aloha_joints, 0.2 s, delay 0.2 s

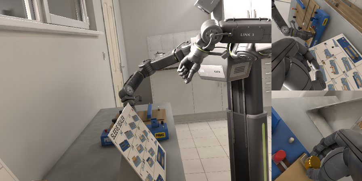R joints 65 56 -89 92 106 -46 -57, 488 -205 85, 0 -2 -100, 21 98 -2, 17, tips 11 24 104, 20 54 106, 6 54 105, -8 34 48, -18 34 44. L joints 123 76 -111 113 122 -64 -92, 470 269 368, 57 -2 -82, 34 92 21, 0, tips 15 -31 91, 16 -48 92, 6 -37 62, -8 -34 56, -18 -33 50. Torso joints 792. Base. Camera 1010 1031 535, -40 -90 -18, -90 42 -13
[2.152, 1.330, -1.943, 1.966, 2.127, -1.119, -1.612, 0.00, 0.015, -0.031, 0.091, 0.016, -0.048, 0.092, 0.006, -0.037, 0.062, -0.008, -0.034, 0.056, -0.018, -0.033, 0.050, 1.127, 0.973, -1.555, 1.602, 1.848, -0.796, -0.987, 0.21, 0.011, 0.024, 0.104, 0.020, 0.054, 0.106, 0.006, 0.054, 0.105, -0.008, 0.034, 0.048, -0.018, 0.034, 0.044, 0.792, 0.000, 0.000, 0.000]

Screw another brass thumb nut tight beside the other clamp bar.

[2.152, 1.329, -1.944, 1.965, 2.127, -1.119, -1.612, 0.00, 0.015, -0.031, 0.091, 0.016, -0.048, 0.092, 0.006, -0.037, 0.063, -0.009, -0.034, 0.056, -0.018, -0.033, 0.050, 1.051, 1.064, -1.554, 1.915, 0.817, -0.679, 0.582, 0.02, 0.014, 0.039, 0.100, 0.019, 0.047, 0.104, 0.004, 0.048, 0.103, -0.009, 0.035, 0.047, -0.018, 0.035, 0.043, 0.792, 0.000, 0.000, 0.000]
